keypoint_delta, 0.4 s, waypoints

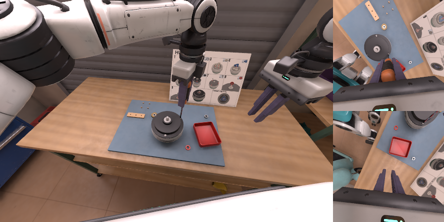R 311 301 241, -1 100 0, -22 0 98, 20. L 67 303 317, 0 100 0, 52 0 85, 29. Base. Head -8 49. Camera 511, 0 75 66, 100 0 0

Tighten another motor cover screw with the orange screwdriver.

R500500500 L499503500486500477518501524 B500500500
